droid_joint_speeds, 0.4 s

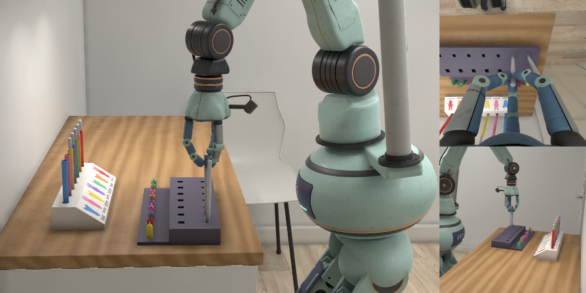R joints -31 12 125 -7 36 -22, 314 198 158, 1 0 -100, 52 86 1, 6, tips 0 -10 147, 10 5 147, -10 6 147. Torso joints 276. Base. Camera 414 1594 558, -9 -96 -26, -100 9 2

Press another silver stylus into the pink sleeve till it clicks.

[-0.01, -0.14, -0.06, 0.03, 0.20, -0.02, 1.00, 0.000, 0.032, -0.024, -0.043, -0.025, -0.036, 0.045, -0.025, -0.035, 0.000, 0.000, 0.000, 0.000]
